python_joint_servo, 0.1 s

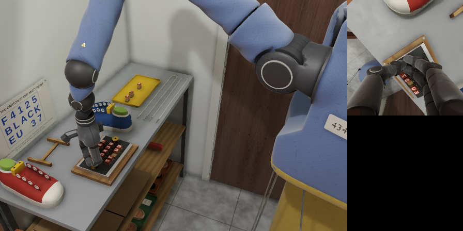R joints -7 124 -37 121 -38 9 -132, 413 -707 891, 0 -1 -100, -36 -93 1, 0, tips 0 -8 176, 15 5 177, -15 6 177. Torso joints 687. Base. Camera 856 -39 1670, -64 -47 -60, -61 80 2
arm.servo_j([-0.116, 2.161, -0.638, 2.114, -0.655, 0.162, -2.312])
arm.gripper.move(0.000)
arm.move_thumb(0.000, -0.008, 0.176)
arm.move_index(0.015, 0.005, 0.177)
arm.move_middle(-0.015, 0.006, 0.177)
torso.move(0.687)
base.move(0.000, 0.000, 0.000)

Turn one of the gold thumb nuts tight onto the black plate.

arm.servo_j([-0.141, 2.193, -0.658, 2.123, -0.591, 0.164, -2.730])
arm.move_thumb(0.000, -0.007, 0.175)
arm.move_index(0.015, 0.006, 0.178)
arm.move_middle(-0.015, 0.005, 0.177)
